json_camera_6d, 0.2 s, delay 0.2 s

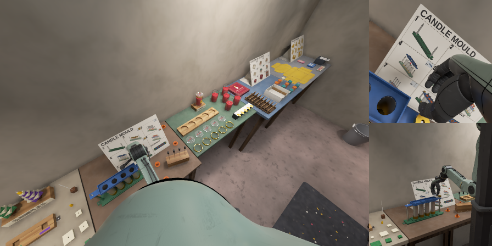R -319 224 880, 0 63 78, -61 -62 50, 35, tips 23 32 148, 31 86 151, 8 86 150, -13 48 79. Base. Camera 999, 0 -63 -78
{"arm": {"position": [-0.319, 0.224, 0.880], "rotation": [-0.792, 0.473, -0.387, -0.611, -0.616, 0.497], "gripper": 0.035, "thumb": [0.023, 0.032, 0.148], "index": [0.031, 0.086, 0.151], "middle": [0.008, 0.086, 0.150], "ring": [-0.013, 0.048, 0.079]}, "base": [0.000, 0.000, 0.000]}

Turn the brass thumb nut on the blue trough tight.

{"arm": {"position": [-0.291, 0.226, 0.879], "rotation": [-0.789, 0.476, -0.387, -0.614, -0.616, 0.494], "gripper": 0.039, "thumb": [0.016, 0.028, 0.148], "index": [0.031, 0.086, 0.150], "middle": [0.008, 0.086, 0.150], "ring": [-0.013, 0.048, 0.080]}, "base": [0.000, 0.000, 0.000]}
